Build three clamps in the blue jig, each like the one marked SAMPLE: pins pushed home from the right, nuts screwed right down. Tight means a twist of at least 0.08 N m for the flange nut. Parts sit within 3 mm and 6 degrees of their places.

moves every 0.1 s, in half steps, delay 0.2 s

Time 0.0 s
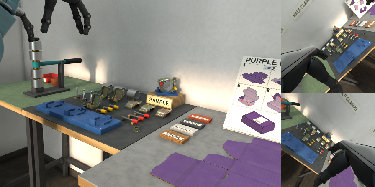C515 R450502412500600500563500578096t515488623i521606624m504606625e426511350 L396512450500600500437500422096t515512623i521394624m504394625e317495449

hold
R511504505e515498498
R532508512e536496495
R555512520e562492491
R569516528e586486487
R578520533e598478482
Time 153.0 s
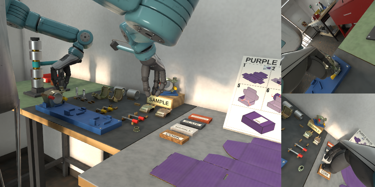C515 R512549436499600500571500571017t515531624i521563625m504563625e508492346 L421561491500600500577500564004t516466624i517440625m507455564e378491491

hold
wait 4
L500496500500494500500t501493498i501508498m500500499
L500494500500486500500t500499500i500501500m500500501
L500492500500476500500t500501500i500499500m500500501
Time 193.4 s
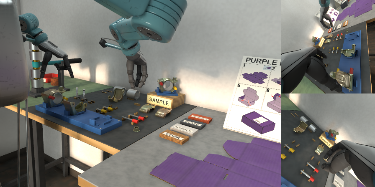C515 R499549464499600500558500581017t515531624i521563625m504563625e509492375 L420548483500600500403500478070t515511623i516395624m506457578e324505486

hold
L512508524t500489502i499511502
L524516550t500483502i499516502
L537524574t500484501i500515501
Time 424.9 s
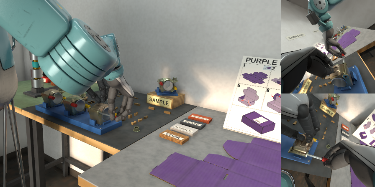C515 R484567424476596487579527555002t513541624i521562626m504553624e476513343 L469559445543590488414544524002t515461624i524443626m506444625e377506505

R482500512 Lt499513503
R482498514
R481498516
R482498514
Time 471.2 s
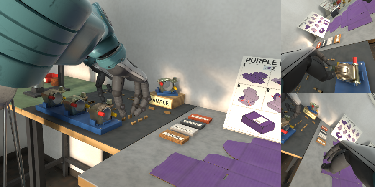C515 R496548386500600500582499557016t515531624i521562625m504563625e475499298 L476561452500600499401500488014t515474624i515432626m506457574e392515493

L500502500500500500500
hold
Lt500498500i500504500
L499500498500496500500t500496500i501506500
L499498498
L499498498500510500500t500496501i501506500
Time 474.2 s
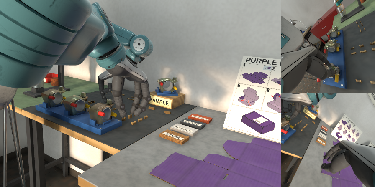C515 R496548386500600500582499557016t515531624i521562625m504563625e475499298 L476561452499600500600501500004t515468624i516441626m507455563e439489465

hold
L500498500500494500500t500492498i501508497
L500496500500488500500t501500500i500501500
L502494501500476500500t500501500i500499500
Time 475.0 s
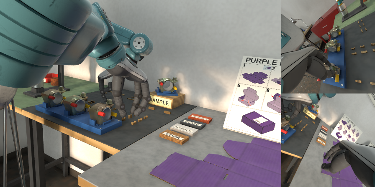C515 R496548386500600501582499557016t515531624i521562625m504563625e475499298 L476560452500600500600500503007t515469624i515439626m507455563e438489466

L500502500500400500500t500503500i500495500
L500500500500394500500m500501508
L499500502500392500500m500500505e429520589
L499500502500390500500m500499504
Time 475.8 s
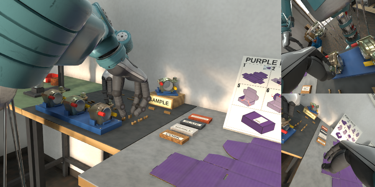C515 R496548386500600501582499557016t515531624i521562625m504563625e475499298 L476560452499600501511499599014t515474624i516433626m507456571e417496494

L497502497498400499500e430522523
L497502495498402499500m500500501e427562494
L499500496499398498500e431588464
L501500502501402498500
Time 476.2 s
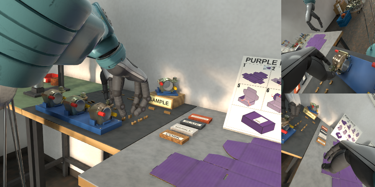C515 R496548386500600501582499557016t515531624i521562625m504563625e475499298 L476560453499600501446498584014t515474624i516433626m507456573e401498504

L501504502501414498500
L502506501500434500500
L500506500500452500500
L500504500502470501500
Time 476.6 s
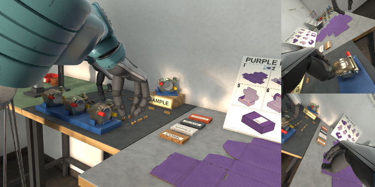C515 R496548386500600501582499557016t515531624i521562625m504563625e475499298 L476560452500600500403500523014t515474624i516433626m507456574e390512496

hold
L500500500
hold
hold
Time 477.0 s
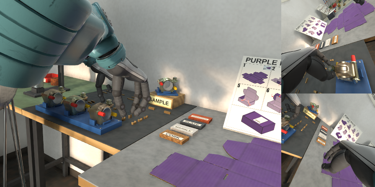C515 R496548386500600501582499557016t515531624i521562625m504563625e475499298 L476561452500600500400500499014t515474624i516433626m507456574e390517491

L500500500500494500500t500496500i500506499
L500498500500492500500t500495500i500507499
L500498500500506500500t500495500
L500500500500524500500t500495500i500505500
L499502502500544500500t500496500i500504500
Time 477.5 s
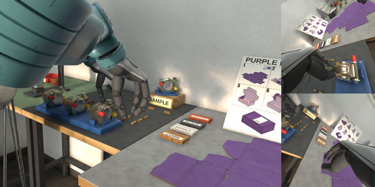C515 R496548386500600501582499557016t515531624i521562625m504563625e475499298 L476561452500600500400500497011t515472624i516436626m507456574e390517491

L500502500500556500500t500498499i500502499
L500502500500562500500t500493497i501508497m500500499
L500500500500562500500t500487496i502513495m500500497
L499500502498550499500t501485496i503515495
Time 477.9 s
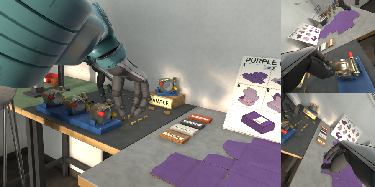C515 R496548386500600501582499557016t515531624i521562625m504563625e475499298 L476561452500600500402500519006t516468625i515439626m507456574e390513496

L499500502498536499500t501486496m500500497
L500500500500520500500m500500497
Lm500500497
Lm500500497
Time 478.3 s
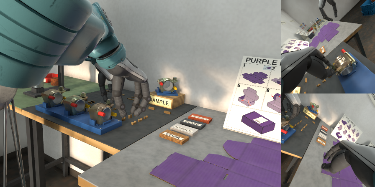C515 R496548386500600501582499557016t515531624i521562625m504563625e475499298 L476561453500600500417500555004t516467624i516440625m507456571e393506501

hold
Lm500500497
L498500499500506500500t502479492i503522491m500500497
L498500499500518500500t503474489i504527487m500500497
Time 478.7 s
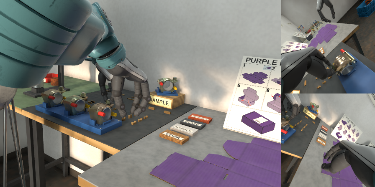C515 R496548386500600501582499557016t515531624i521562625m504563625e475499298 L476561453500600500420500560004t516467624i517440625m507456567e394506501

L500500500499532502500t503473489i504528487m500499498
L500500500499546502500m500499498
L500500500500554500500
L500500500500558500500t503473488
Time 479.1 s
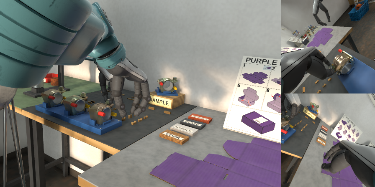C515 R496548386500600501582499557016t515531624i521562625m504563625e475499298 L476561452500600500431500572003t515466624i516441625m507455564e396505501

L500500500500552500500
L500500500500540500500
L500500500500526500500
hold
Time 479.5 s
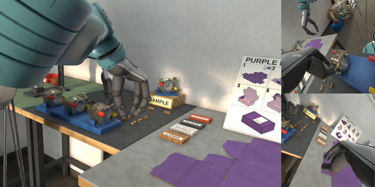C515 R496548386500600500582499557016t515531624i521562625m504563625e475499298 L476561452500600500463500593003t518466624i516440625m507455563e403503499

Lt499474489i506529486
hold
hold
L498500499500510500500
L498500499500518500500t498474489
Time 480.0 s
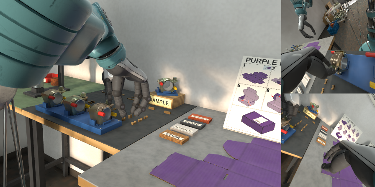C515 R496548386500600501582499557016t515531624i521562625m504563625e475499298 L476561452500600500470500595003t519466624i516440625m507455563e405502498

hold
L499500502502506501500
hold
Lt497474489
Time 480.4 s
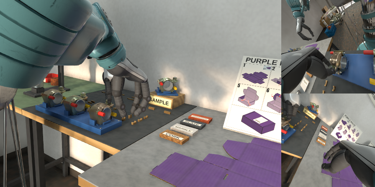C515 R496548386500600501582499557016t515531624i521562625m504563625e475499298 L476561452500600500478500597003t519466624i516440625m507455563e407502497

L500500500500500500500
L500500500500504500500
L498500499500514500500
L499500502500516500500
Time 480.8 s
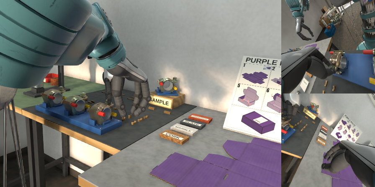C515 R496548386500600501582499557016t515531624i521562625m504563625e475499298 L476561452500600500479500598003t519466624i516440625m507455563e407502497

L499500502t496474489
hold
hold
L498500499500510500500
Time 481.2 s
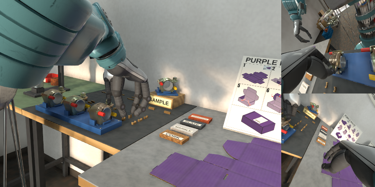C515 R496548386500600501582499557016t515531624i521562625m504563625e475499298 L476561452500600500486500599003t518466624i516440625m507455563e409502496

L498500499500518500500
L500500500500514500500
hold
hold
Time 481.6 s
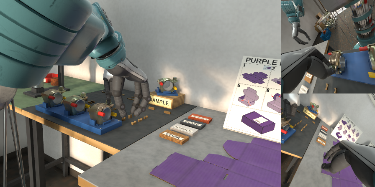C515 R496548386500600501582499557016t515531624i521562625m504563625e475499298 L476561452500600500493500600003t518466624i516440625m507455563e410502495

Lt496474489i506530485
hold
hold
hold
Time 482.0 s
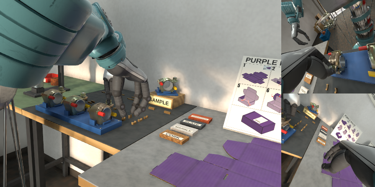C515 R496548386500600501582499557016t515531624i521562625m504563625e475499298 L476561452500600500494500600003t517466624i516440625m507455563e411501495

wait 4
Lt496474489
hold
hold
L498500501500508500500
L498500501500512500500
hold
L500500500502504501500t495474489
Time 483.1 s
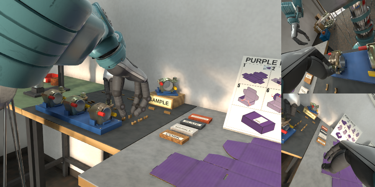C515 R496548386500600501582499557016t515531624i521562625m504563625e475499298 L476561452500600500495500600003t517466624i516440625m507455563e411501495

hold
hold
hold
hold
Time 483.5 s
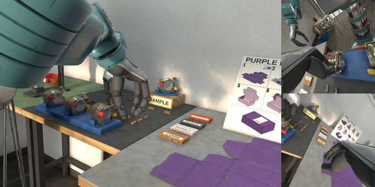C515 R496548386500600501582499557016t515531624i521562625m504563625e475499298 L476561452500600500499500600003t517466624i516440625m507455563e412501494

hold
hold
hold
hold
Lt494474489
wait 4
L498500501500488500500
L498500501500470500500
L498500499500450500500
L498500499500438500500
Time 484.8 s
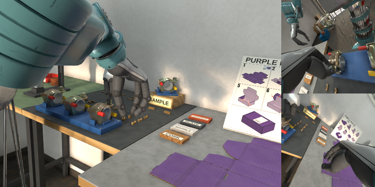C515 R496548386500600501582499557016t515531624i521562625m504563625e475499298 L476561452500600500492500600004t516466624i516440625m507455563e411501495

L498500499500442500500i506531484
L499498498498456499500
L500498500498476499500t503475490i506530485e485496511
hold
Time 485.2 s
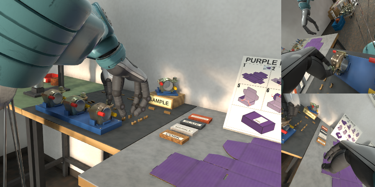C515 R496548386500600501582499557016t515531624i521562625m504563625e475499298 L475561452500600500457500590003t510466624i516441625m507455563e402503499

Lt506474490i505528486
hold
hold
Lt503486496i503515494
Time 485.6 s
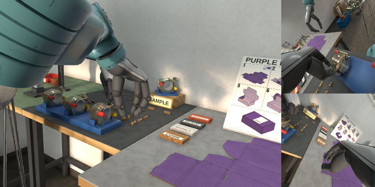C515 R496548386500600501582499557016t515531624i521562625m504563625e475499298 L475561452500600499448501585003t509467624i516442625m507455563e400503500

Lt499500500i499500500
Lt499501500i499499500
Lt499501500i499499500
Lt500501499i500499499
Lt500502499i500498499
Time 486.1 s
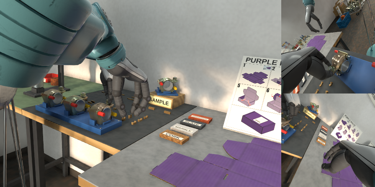C515 R496548386500600501582499557016t515531624i521562625m504563625e475499298 L475561452500600499448501585006t508469624i516440625m507455563e400503500

Lt503507500i499492500m500501504
Lt505506501i499492501
Lt505504501m500501508
Lt504501500i500499500m499501507
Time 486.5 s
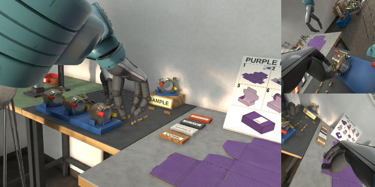C515 R496548386500600501582499557016t515531624i521562625m504563625e475499298 L475561452500600500448500586012t510473624i515435625m507456565e400503500

L500488500t502500500m499500506
L500464500m500500503
L497438505t501500500m500500502
L489422518502500501500
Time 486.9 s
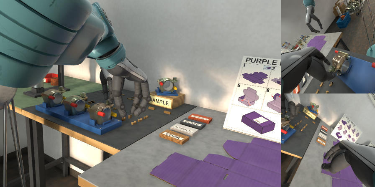C515 R496548386500600501582499557016t515531624i521562625m504563625e475499298 L475560452500600499448500586015t514475624i515432625m506457572e400502501

L487424526
L488438522
L493460513
hold
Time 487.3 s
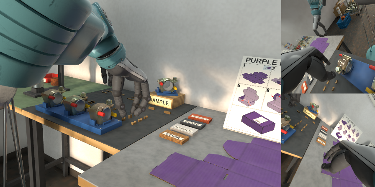C515 R496548386500600501582499557016t515531624i521562625m504563625e475499298 L473544456500600500448500585015t515475624i515432625m506457574e399496505

L499496502
hold
hold
L500502500
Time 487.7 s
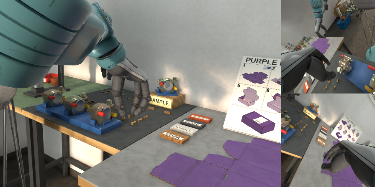C515 R496548386500600501582499557016t515531624i521562625m504563625e475499298 L473540457500600500448500585015t515475624i515432625m506457574e398494507

hold
hold
hold
hold
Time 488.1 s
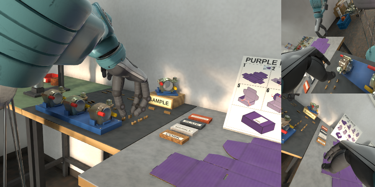C515 R496548386500600501582499557016t515531624i521562625m504563625e475499298 L473540457500600500448500585015t515475624i515432625m506457574e398494507

hold
hold
hold
hold
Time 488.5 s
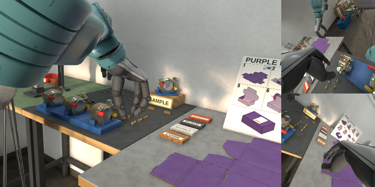C515 R496548386500600501582499557016t515531624i521562625m504563625e475499298 L473540457500600500448500585015t515475624i515432625m506457574e398494507

done
